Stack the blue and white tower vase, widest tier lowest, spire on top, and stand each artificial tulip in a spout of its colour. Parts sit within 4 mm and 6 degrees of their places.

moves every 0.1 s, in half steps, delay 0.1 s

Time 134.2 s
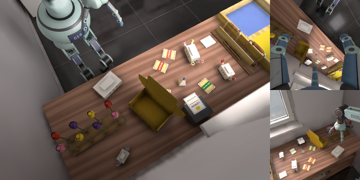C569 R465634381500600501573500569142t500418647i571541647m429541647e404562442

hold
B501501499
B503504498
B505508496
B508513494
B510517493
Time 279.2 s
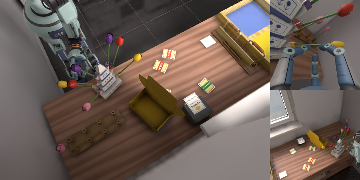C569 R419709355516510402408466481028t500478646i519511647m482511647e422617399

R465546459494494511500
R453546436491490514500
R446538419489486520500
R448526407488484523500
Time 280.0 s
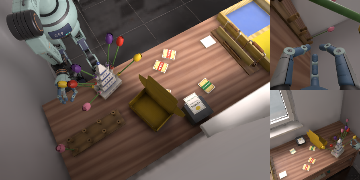C569 R403723321533502406426438473028t500478646i519511647m482510647e386635374

R494502391487482525500
R498490390487482525500
R501478393487482525500
R505466394487482527500
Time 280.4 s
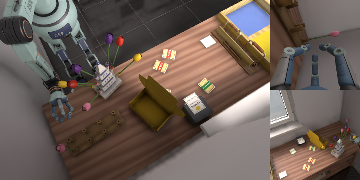C569 R402722300544499410441425472028t500478646i519511647m482510647e378637372

R508462397487484525500
R518468405492488518500
R529480419496492511500
R529490442
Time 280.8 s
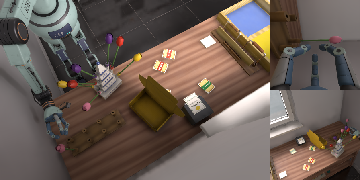C569 R406715277554500416457414473028t500478646i519511647m482510647e373639371

R522494465
R513496485
hold
hold
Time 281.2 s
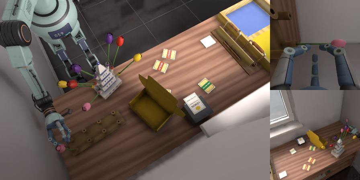C569 R409715272554500416458414473028t500478646i519511647m482510647e374641371

hold
R508500490
R514500482
R522500471
R527500463
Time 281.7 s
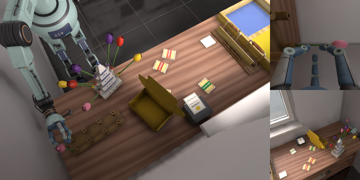C569 R411715270554500416458414472028t500478646i519511647m482510647e375643371

R522500465
R514500475
R506498487
hold
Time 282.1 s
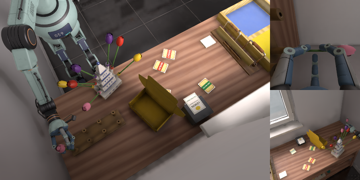C569 R415715263554500416458414472028t500478646i519511647m482510647e377647371

hold
hold
hold
hold
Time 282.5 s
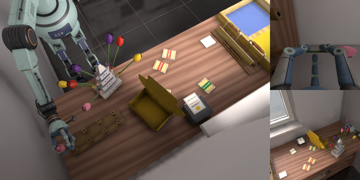C569 R415715263554500416458414472028t500478646i519511647m482510647e377647371

hold
hold
hold
hold
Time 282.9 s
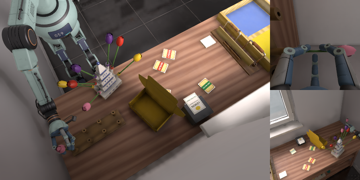C569 R415715263554500416458414472028t500478646i519511647m482510647e377647371

hold
Rm503498500
hold
Rm503498500
Rm504498499
Rm504498499
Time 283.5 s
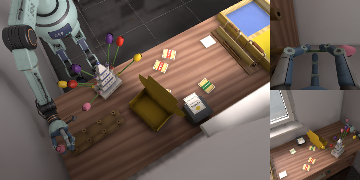C569 R415715263554500416458414472026t500478646i519511647m484509647e377647371

Rm504498499
Rm504498499
Rm504498499
Rm504498499
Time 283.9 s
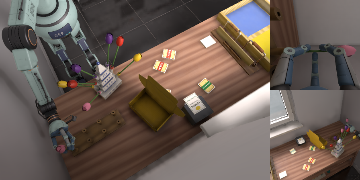C569 R415715263554500416458414472023t500478646i519511647m488507646e377647371

Rm504498499
Rm504498498
Rm505497498
R500498500m505497497
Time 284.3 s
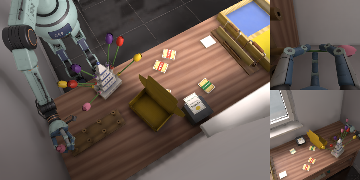C569 R415715263554500416458414472020t500478646i519511647m492505645e377647371

R500492500
R500482500i499501500m503498498
R500466500
R501452498
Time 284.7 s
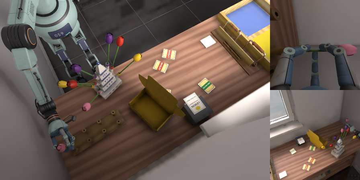C569 R415713263554500416458414472019t500477646i520510647m493504644e377645371

R500446500
R500448500
R500458500
R501474498
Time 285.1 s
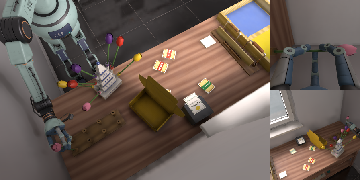C569 R415701263554500416458414472019t500477646i520510647m493504644e377634372

R501488498
hold
hold
hold
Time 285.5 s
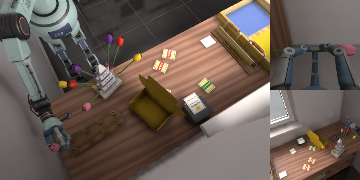C569 R415699263554500416458414472019t500477646i520511647m493504644e377633373

R499492510497498501500
R496482524497494503500
R492466544496490505500
R489452560494488504500
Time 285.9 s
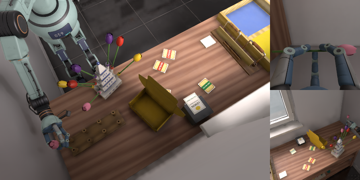C569 R414695268557500418461412473019t500477646i520511647m493504644e375627374

R488440574492484506500
R488436580491482508500
R491434585491480510500
R491436585491480510500
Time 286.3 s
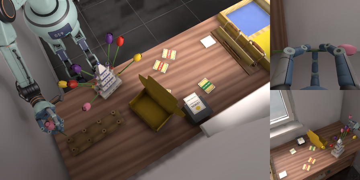C569 R412683283565498424467409474019t500477646i520511647m493504644e372614379

R493438586491480510500
R494438589491480510500
R498442590491478510500
R502446591491476510500
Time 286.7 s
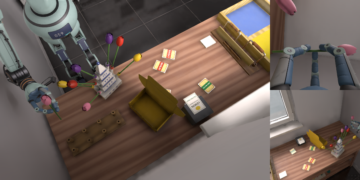C569 R411668305577499436479405476019t500477646i520511647m493504644e368594391

R507454593491476510500
R514460597488474511500
R524472600488474511500
R533484599489476509500
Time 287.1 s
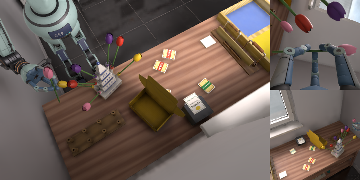C569 R414660323586501448489403481019t500477646i520511647m493504644e366586399

R541498600491480510500
R545508595493482508500
R550520592494486506500
R554530591494488504500
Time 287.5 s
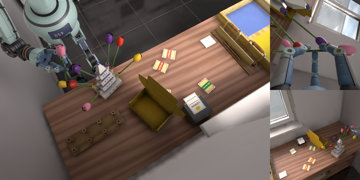C569 R422660345592503460498401486019t500477646i520511647m493504644e369579406

R556536586494488504500
R557540578494486506500
R561544577493482508500
R562546575493480508500
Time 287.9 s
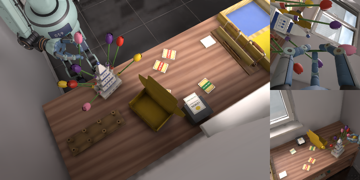C569 R435668363595506468503400491019t500477646i520511647m493504644e375580406

R562548573491478510500
R561548571491478510500
R563550571490476511500
R562548569490476511500
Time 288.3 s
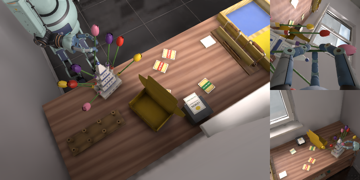C569 R449679380598511483510401498019t500477646i520511647m493504644e384585403

R564550569490476511500
R563550565488476511500
R553552549490478511500
R537548529492484510500
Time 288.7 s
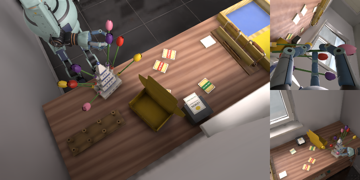C569 R463691395598519500519402511019t500477646i520511647m493504644e398593401

R518540508496490505500
R504528493499496502500
R499514491
hold
